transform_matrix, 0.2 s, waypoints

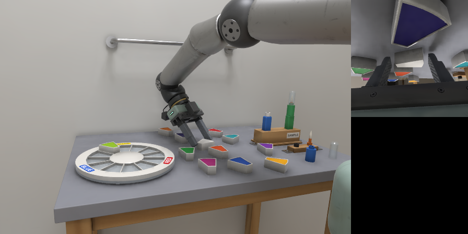R 582 161 803, -57 -33 -75, 50 -87 0, 64. Camera -70 452 1009, 94 -30 -19, -30 -95 2
matrix: 0.649 0.501 -0.572 0.582 0.378 -0.865 -0.328 0.161 -0.660 -0.003 -0.751 0.803; gripper: 0.064

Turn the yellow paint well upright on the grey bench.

matrix: 0.652 0.501 -0.569 0.582 0.373 -0.865 -0.334 0.161 -0.660 0.005 -0.751 0.801; gripper: 0.024
